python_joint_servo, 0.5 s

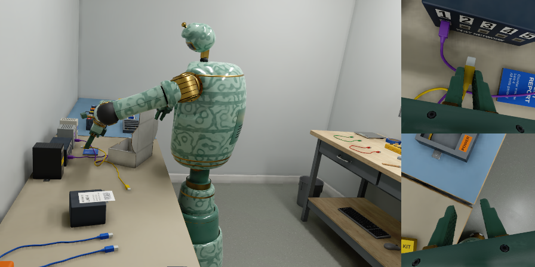R joints 85 80 -106 128 -157 79 -117, 401 -391 133, 40 -18 -90, -42 -91 -1, 37. L joints 67 29 -84 92 74 -102 127, 531 164 81, 37 19 -91, 48 -87 1, 14. Torso joints 410. Base. Camera -376 1514 627, 24 -93 -26, -95 -28 11
right.servo_j([1.484, 1.401, -1.851, 2.230, -2.740, 1.376, -2.044])
right.gripper.move(0.037)
left.servo_j([1.177, 0.504, -1.470, 1.611, 1.288, -1.788, 2.216])
left.gripper.move(0.014)
torso.move(0.410)
base.move(0.000, 0.000, 0.000)

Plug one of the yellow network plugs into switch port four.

right.servo_j([1.483, 1.402, -1.851, 2.229, -2.739, 1.374, -2.045])
left.servo_j([1.177, 0.489, -1.467, 1.593, 1.282, -1.781, 2.211])
left.gripper.move(0.000)
